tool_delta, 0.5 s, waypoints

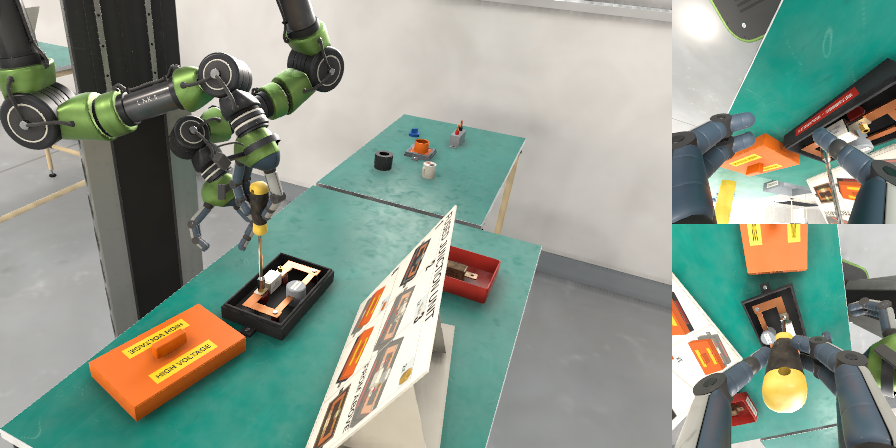R -114 462 862, 1 100 1, -78 0 63, 22, tips 0 -21 145, 12 16 146, -12 20 145. L -200 606 951, 3 91 -41, 100 0 7, 59, tips 0 39 137, 12 -38 138, -12 -37 138. Base. Camera 685, 3 49 87, 100 -6 0

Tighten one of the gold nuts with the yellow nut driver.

R500501503500500514485t500527488i500479491m500476490 L500500500500500500499t500500500i500500500m500499500 B500499500
